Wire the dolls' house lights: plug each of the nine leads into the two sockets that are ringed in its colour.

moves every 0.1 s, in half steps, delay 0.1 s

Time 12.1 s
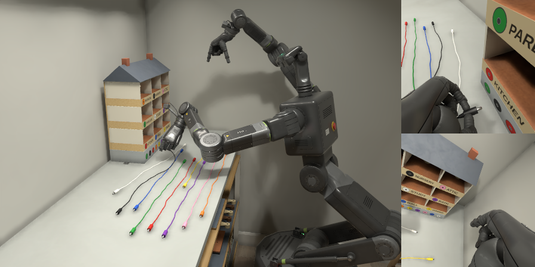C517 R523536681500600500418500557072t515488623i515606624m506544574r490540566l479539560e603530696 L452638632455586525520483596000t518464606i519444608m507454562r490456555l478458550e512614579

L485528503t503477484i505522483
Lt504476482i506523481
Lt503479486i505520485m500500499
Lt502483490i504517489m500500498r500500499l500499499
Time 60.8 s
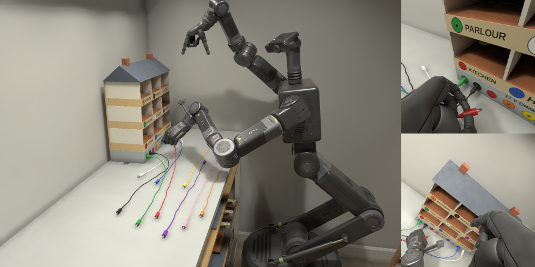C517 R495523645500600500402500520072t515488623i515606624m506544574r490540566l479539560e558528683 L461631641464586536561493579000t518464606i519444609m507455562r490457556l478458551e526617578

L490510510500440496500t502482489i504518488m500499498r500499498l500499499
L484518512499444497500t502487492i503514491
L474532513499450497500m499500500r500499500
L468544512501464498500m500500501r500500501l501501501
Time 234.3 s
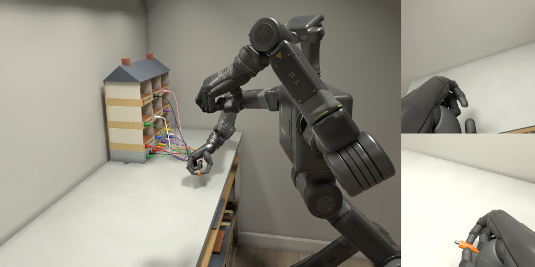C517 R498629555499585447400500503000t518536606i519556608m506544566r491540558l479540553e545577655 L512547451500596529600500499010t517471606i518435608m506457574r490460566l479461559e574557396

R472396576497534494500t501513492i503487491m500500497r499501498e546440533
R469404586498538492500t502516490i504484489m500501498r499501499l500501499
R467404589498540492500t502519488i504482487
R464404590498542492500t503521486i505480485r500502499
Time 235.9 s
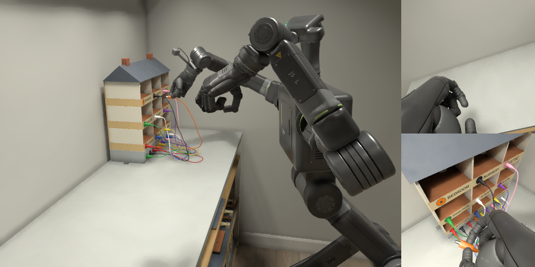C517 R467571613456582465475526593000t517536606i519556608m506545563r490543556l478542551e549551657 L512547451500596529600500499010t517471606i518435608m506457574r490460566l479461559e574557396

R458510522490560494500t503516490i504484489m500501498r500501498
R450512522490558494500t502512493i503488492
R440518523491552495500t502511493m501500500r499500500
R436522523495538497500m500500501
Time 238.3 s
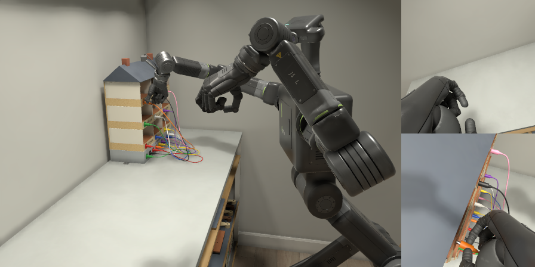C517 R442579622449584480520534592000t517535606i519556608m507546562r490543556l478542551e529550641 L512547451500596529600500499010t517471606i518435608m506457574r490460566l479461559e574557396

Rt504523484i505478482
R497494501501502503500t504526482i506476480
R496490500502506508500
R493488500503510511500
R488488500502510513500
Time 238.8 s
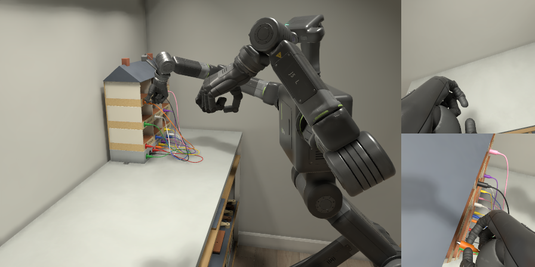C517 R441578622445582483523534591000t516537606i518556609m507546562r490543556l478542551e529550641 L512547451500596529600500499010t517471606i518435608m506457574r490460566l479461559e574557396

R487490499503508511500
R485492498502506508500
R484492500501504503500
R482492499
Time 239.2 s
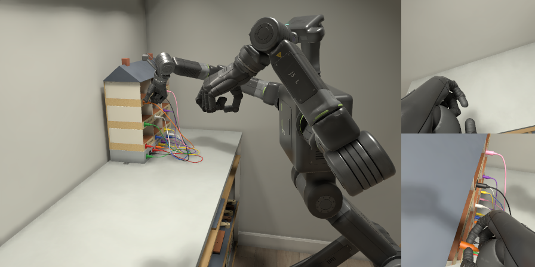C517 R440577622442580486525534591000t516537606i518557609m507546562r490543556l478542551e528550639 L513547451500596529600501498010t517471606i518435608m506457574r490460566l479461559e574557396

R481494501i507474477
hold
hold
hold
R496496500t503513492i503485491
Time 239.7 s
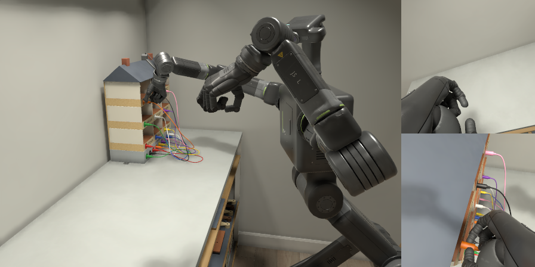C517 R439577622442580486526534591000t515538605i518558609m507546562r490543556l478542551e528550639 L513547451500596529600501499010t517471606i518435608m506457574r490460566l479461559e574557396

R503498499500500500500t500500501i500499500
R503498499t500499500i500501500
R504496500t500498500i500501500
R517482503500498500500t500497500i500501500
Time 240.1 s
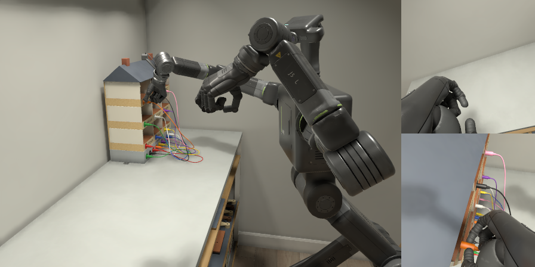C517 R440577622442580486525534591002t515536606i518560610m507546562r490543556l478542551e528550640 L512547451500596529600500499010t517471606i518435608m506457574r490460566l479461559e574557396

R535464504502494501500t500497500i500502500
R561458503504478500500t501493501i499507498m500499504r500498503l500499503e545484542
R582466501509460501500i499506499m500499506r500499503e566492561
R595476499512446500500t502496500i500503499m500500506r500498506l501498506e582502570
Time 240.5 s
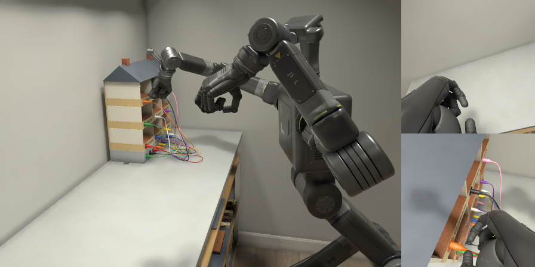C517 R452570622445581479508530595011t516529607i517566608m507544567r490542559l478540554e537548647 L512547451500596529600500499010t517471606i518435608m506457574r490460566l479461559e574557396

R598480499513440501500m499500506r500499504
R598484501513436501500t501500500m499499505l500500503
R598486510515438502500m500499504r500500502l500500502
R601492533515440502500r500500502
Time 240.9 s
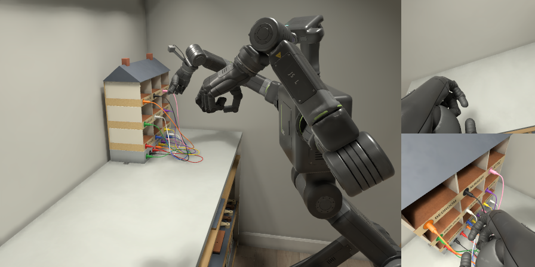C517 R470567622454582467472521594011t517529606i518566608m506544573r490541563l478539558e555552661 L512547451500596529600500499010t517471606i518435608m506457574r490460566l479461559e574557396

R603500557514442504500r500500502
R599508585513452505500m500500501r500500502l501500501
R589516602512462507500
R581520611510470506500
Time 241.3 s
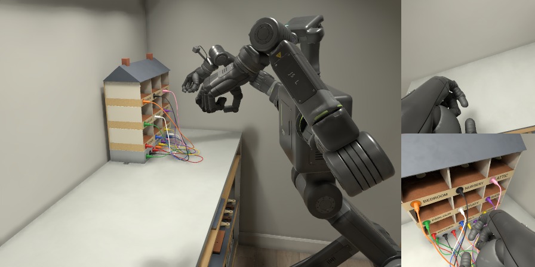C517 R490569637463584461442511581011t517529606i518566608m506544574r490541565l479539559e584562669 L512547451500596529600500498010t517471606i518435608m506457574r490460566l479461559e574557396

R576522613510472506500r500499501
R572520611510474506500
R567518603509474508500e592542484 Le501500498
R554516587506478506500e567536483
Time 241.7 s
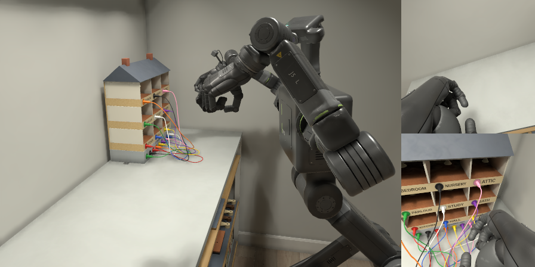C517 R505573658466585460428503569011t517529606i518566608m506544574r490540566l479539559e607571667 L513547451500596529600500499010t517471606i518435608m506457574r490460566l479461559e574557396

R542514568505484503500e545528487
R522508538504492500500
R506502513
hold
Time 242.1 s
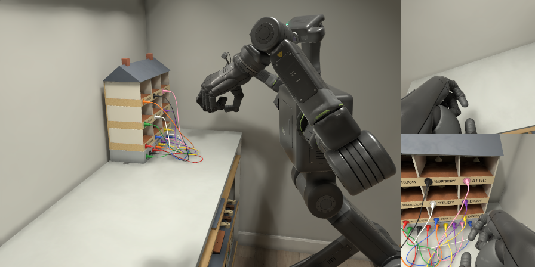C517 R511575668467586460423500563011t517529606i518566608m506544574r490540566l479539559e613574666 L513547451500596529600500499010t517471606i518435608m506457574r490460566l479461559e574557396

hold
hold
hold
hold
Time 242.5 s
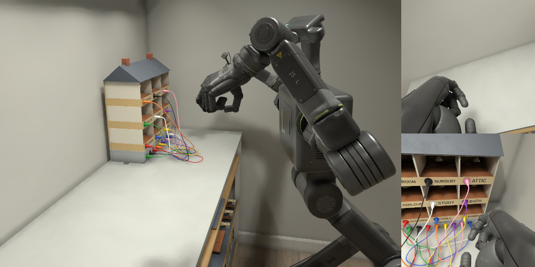C517 R511575668467586460423500564011t517529606i518566608m506544574r490540566l479539559e613574666 L513547451500596529600500499010t517471606i518435608m506457574r490460566l479461559e574557396

R497500498
hold
hold
hold
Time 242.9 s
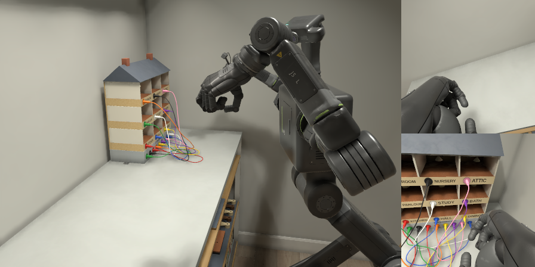C517 R510575668467586460423500564011t517529606i518566608m506544574r490540566l479539559e613574666 L513547451500596529600500499010t517471606i518435608m506457574r490460566l479461559e574557396

hold
hold
hold
hold
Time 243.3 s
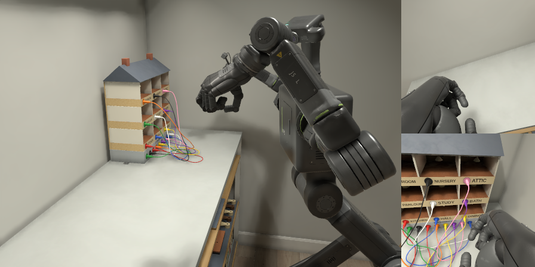C517 R510575668467586460423500564011t517529606i518566608m506544574r490540566l479539559e613574666 L513547451500596529600500499010t517471606i518435608m506457574r490460566l479461559e574557396

done
